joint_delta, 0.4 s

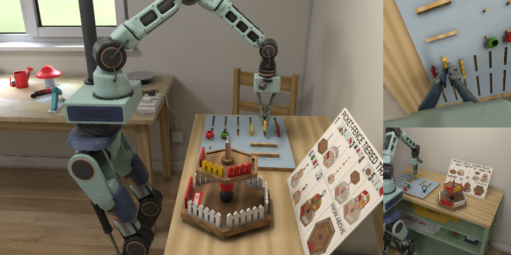R joints -25 51 -23 84 24 49 85, 596 100 92, 1 1 -100, -100 2 -1, 6. Torso joints 399. Base. Camera 446 -1336 701, -9 91 -41, 100 9 -2

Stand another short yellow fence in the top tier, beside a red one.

R571440485556483505418494 B500500500
